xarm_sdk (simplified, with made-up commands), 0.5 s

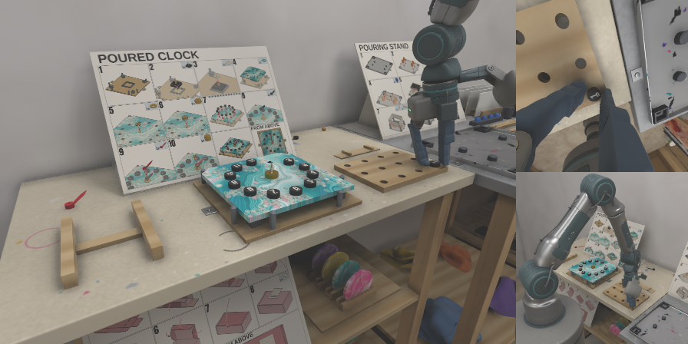R 349 -286 18, -18 -10 -98, -83 -51 21, 27. Base. Camera 253 497 280, 57 -72 -39, -79 -62 -2
arm.set_servo_cartesian([348.7, -285.6, 17.9, 168.0, 0.4, -58.4])
arm.set_gripper_position(256)
base.move(0.0, 0.0, 0.0)

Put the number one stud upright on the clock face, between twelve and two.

arm.set_servo_cartesian([349.5, -284.8, 12.0, 168.1, 0.2, -58.4])
base.move(-0.1, -0.2, 0.0)
